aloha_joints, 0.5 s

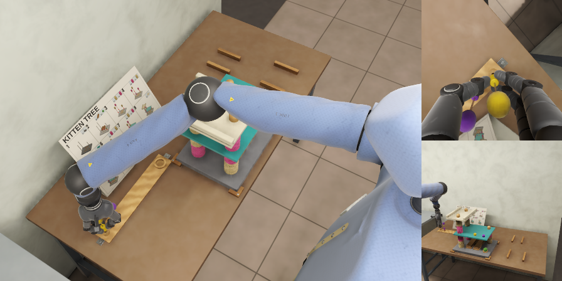R joints 83 -13 -120 55 -62 10 112, 810 259 64, 0 1 -100, 65 76 1, 2, tips 0 -13 175, 15 14 177, -15 9 177. Torso joints 791. Base. Camera 112 474 1501, 37 -42 -83, -76 -65 -1
[1.448, -0.228, -2.095, 0.954, -1.082, 0.170, 1.963, 0.01, 0.000, -0.013, 0.175, 0.015, 0.014, 0.177, -0.015, 0.009, 0.177, 0.791, 0.000, 0.000, 0.000]

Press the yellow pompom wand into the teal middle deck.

[1.601, -0.136, -2.042, 1.175, -1.135, 0.203, 1.875, 0.00, 0.000, 0.010, 0.164, 0.015, -0.007, 0.168, -0.015, -0.007, 0.169, 0.795, 0.000, 0.000, 0.000]
